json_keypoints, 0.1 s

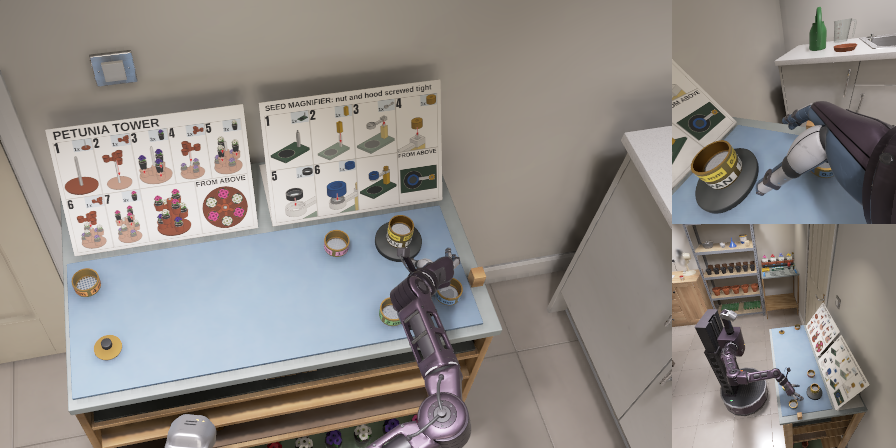R 639 -435 96, 73 18 -66, 25 -97 1, 81, tips 13 -8 104, 20 87 105, 6 87 106, -9 34 54, -18 33 49. Base. Camera -326 -176 1551, 58 -3 -81, 1 -100 5
{"arm": {"points": [551.3, -456.6, 175.2, 626.4, -386.0, 95.9, 651.3, -483.4, 96.5], "thumb": [12.6, -8.1, 104.0], "index": [20.4, 87.0, 105.1], "middle": [5.7, 87.4, 105.5], "ring": [-8.6, 34.0, 53.5], "little": [-17.7, 32.5, 49.3]}, "base": [0.0, 0.0, 0.000]}

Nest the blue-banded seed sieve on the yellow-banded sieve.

{"arm": {"points": [497.2, -475.0, 169.1, 581.7, -414.1, 91.1, 594.6, -513.9, 92.0], "thumb": [12.6, -8.2, 104.2], "index": [20.3, 86.9, 104.5], "middle": [5.6, 87.5, 105.5], "ring": [-8.6, 34.2, 54.9], "little": [-17.3, 32.6, 49.4]}}
